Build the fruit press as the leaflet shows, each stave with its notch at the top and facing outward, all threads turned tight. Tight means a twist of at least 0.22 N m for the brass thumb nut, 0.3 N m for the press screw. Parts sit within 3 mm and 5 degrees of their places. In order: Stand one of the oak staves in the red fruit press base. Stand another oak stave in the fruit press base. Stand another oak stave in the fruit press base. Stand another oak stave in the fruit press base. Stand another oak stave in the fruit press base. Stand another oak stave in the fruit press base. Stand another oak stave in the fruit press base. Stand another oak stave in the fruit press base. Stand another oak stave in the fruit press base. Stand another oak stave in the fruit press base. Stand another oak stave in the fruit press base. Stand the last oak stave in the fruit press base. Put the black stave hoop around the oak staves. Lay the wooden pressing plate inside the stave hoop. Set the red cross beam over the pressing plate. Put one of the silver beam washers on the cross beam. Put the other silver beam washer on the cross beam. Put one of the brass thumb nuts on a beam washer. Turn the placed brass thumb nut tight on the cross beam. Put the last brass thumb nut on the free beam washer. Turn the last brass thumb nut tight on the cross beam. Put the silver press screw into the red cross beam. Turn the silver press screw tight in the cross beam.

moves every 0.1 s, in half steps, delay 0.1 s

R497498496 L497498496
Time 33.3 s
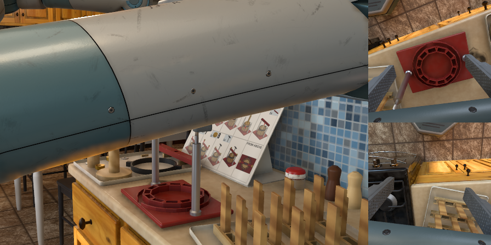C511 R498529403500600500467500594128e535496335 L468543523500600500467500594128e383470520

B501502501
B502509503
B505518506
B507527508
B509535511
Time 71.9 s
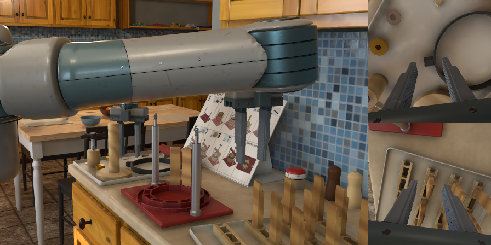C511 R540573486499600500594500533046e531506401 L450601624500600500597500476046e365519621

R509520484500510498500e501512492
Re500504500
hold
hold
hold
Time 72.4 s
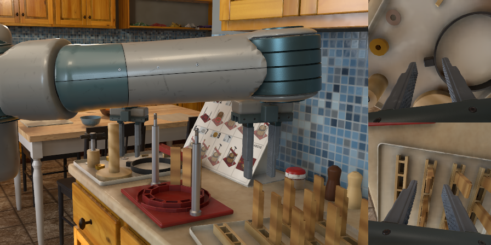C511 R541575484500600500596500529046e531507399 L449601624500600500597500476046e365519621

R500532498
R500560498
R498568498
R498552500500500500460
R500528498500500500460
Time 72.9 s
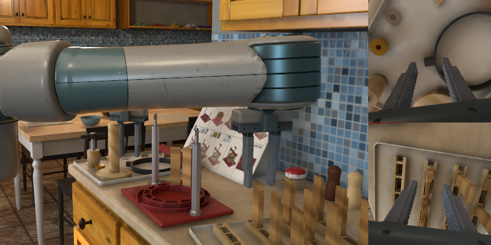C511 R541584484500600500596500529028e531512400 L450601624500600500597500476046e365519621

R498512498502500500472
hold
R498502498
R500478498500500502500
R498448500
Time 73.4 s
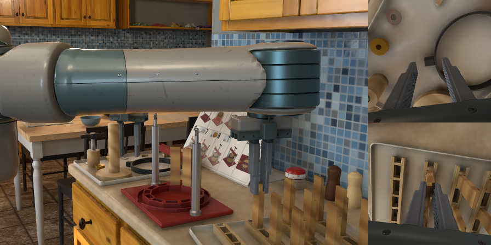C511 R541585484500600500596500529013e531512400 L449601624500600500597500476046e365519621

R493412515500492502500
R483388533500480500500e499440539
R463384565500458500500
R445392591500438500500
R421412607500424500500
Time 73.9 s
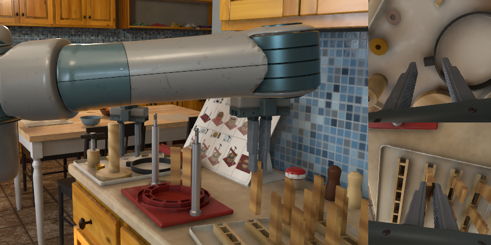C511 R538568490500600500591500541013e531502407 L449601624500600500597500476046e365519621

R400430613500418500500
R381448608500416500500
R365462600500416500500
R357476591500416500500e479484613
R352488586502416500500e474490618
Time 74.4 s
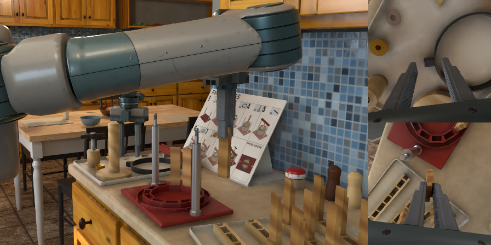C511 R515556514500600499551500586013e529496430 L449601624500600500597500476046e365519621

R352500584502416502500e470500619
R352512586500416502500e463508626
R364526592500416502500e457520629
R381544602500416500500e451530630
R413564610502418500500
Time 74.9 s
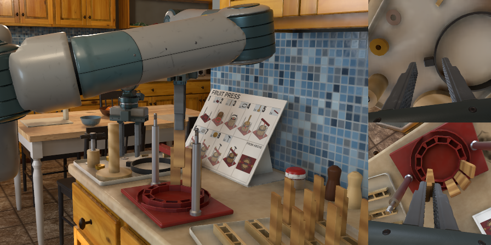C511 R488559532500600499496501600013e521497454 L449601624500600500597500476046e365519621

R446582613502420500500
R478590597502434500500
R498586573502450500500
R507560543502470500500
R507534519
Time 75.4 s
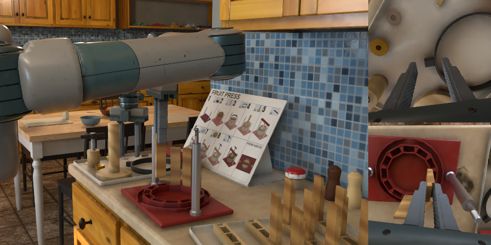C511 R482575550500600499455501590013e514508471 L450601624500600500597500476046e365519621

hold
hold
hold
hold
R500500498
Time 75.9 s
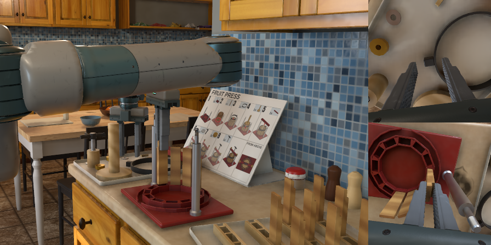C511 R482576551500600500453500588013e513509472 L449601624500600500597500476046e365519621

R500502498
R500510498
R499518496
R499526496
R499530496
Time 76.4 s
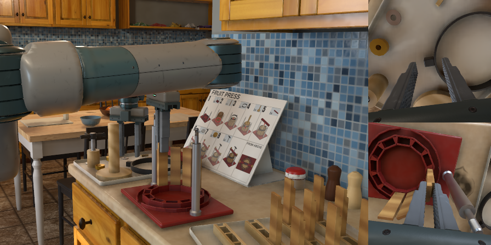C511 R482579551500600500453500588013e513511472 L449601624500600500597500476046e365519621

R499524496
hold
hold
hold
R500502498500500500517
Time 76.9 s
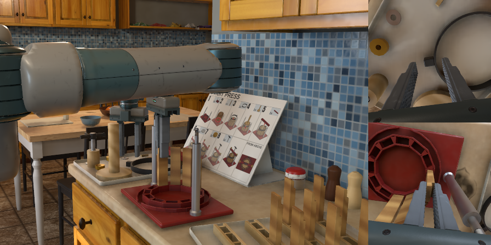C511 R482582551500600500453500588018e514513472 L449601624500600500597500476046e365519621

hold
hold
hold
R499478496500502500516
R499442496
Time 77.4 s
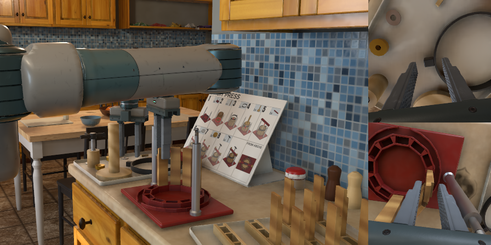C511 R483582551500600499454501589045e514513472 L450601624500600500597500476046e365519621

R510408488502514502500
R531392470502530500500
R560394445500550500500
R589404418500562500500
R608422398500570502500
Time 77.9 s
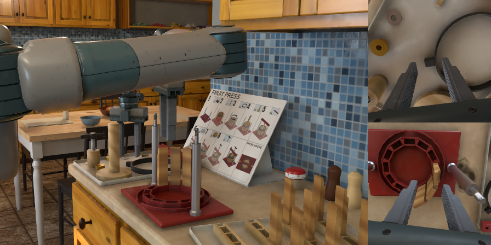C511 R492562543500600500478500598046e517502464 L449601624500600500597500476046e365519621

R620440382500574502500
R620460372500576500500
R616478362498578500500e545484358
R609496353498578500500e540496353
R604510348498576500500
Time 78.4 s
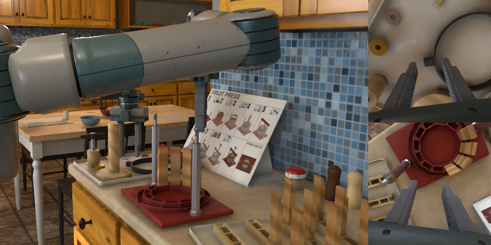C511 R515557518500600501529499596046e527498437 L449601624500600500597500476046e365519621

R597520343498576500500
R593528342498576500500
R590532340500576500500
R588534341500576500500
R586540341500576500500e491526353
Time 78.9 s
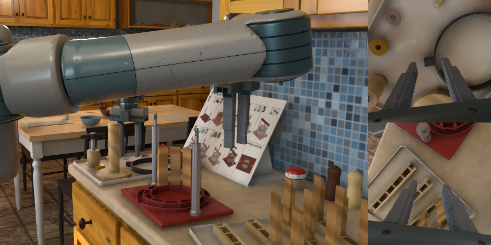C511 R532562491500600501569500572046e531502406 L450601624500600500597500476046e365519621

R585548343498576500500e485530363
R574558362498572500500e482532383
R558568387498562500500e482534408
R539560422500546500500
R523542455
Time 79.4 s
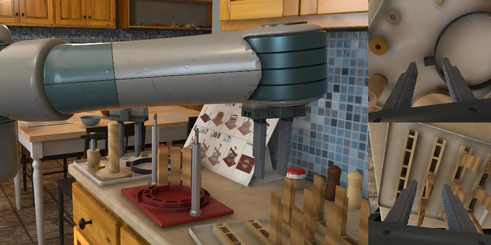C511 R546574465499600501595500532046e528508382 L450601624500600500597500476046e365519621

hold
R501506494
hold
hold
hold
hold
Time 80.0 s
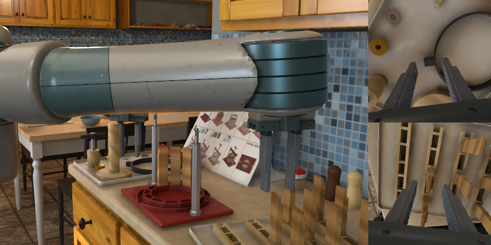C511 R547576464500600500596500529046e527509380 L450601624500600500597500476046e365519621

hold
R496498501
hold
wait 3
R500530498500502500500
R502558500
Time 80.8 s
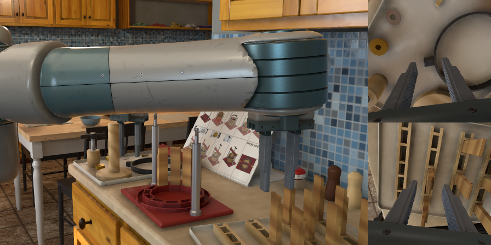C511 R547576464500600501596500529046e527509381 L450601624500600500597500476046e365519621

R502566498
R500550498500502500460
R500528498500500498460
R498512498500500498460
hold
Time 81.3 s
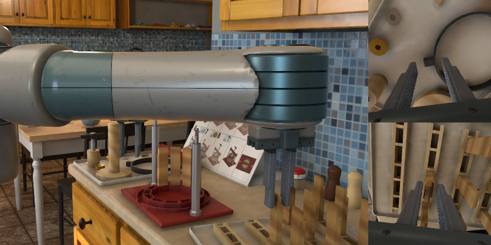C511 R547585464500600500596500528013e528513381 L450601624500600500597500476046e365519621

R498498498500500500500
R498474498
R496446499500496502500
R483414507500480500500
R460400515500458500500
